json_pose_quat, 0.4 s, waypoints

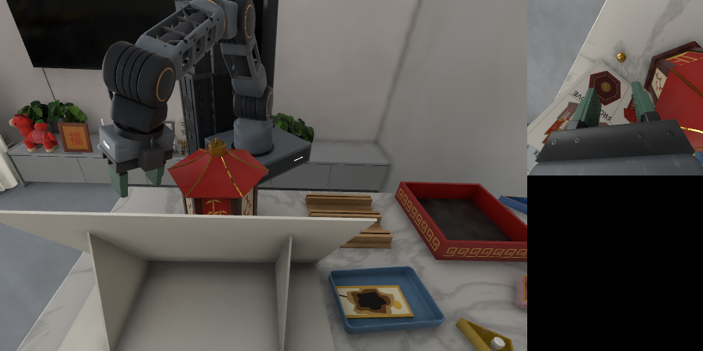R 310 -473 179, -20 -17 -97, -14 98 -14, 50. Base. Camera 744 -573 462, -61 56 -56, 66 75 4
{"arm": {"position": [0.310, -0.473, 0.179], "rotation": [0.104, 0.064, -0.989, 0.078], "gripper": 0.050}, "base": [0.000, 0.000, 0.000]}

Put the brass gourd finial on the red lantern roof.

{"arm": {"position": [0.275, -0.482, 0.079], "rotation": [0.005, -0.169, -0.986, 0.008]}, "base": [0.001, 0.000, 0.001]}
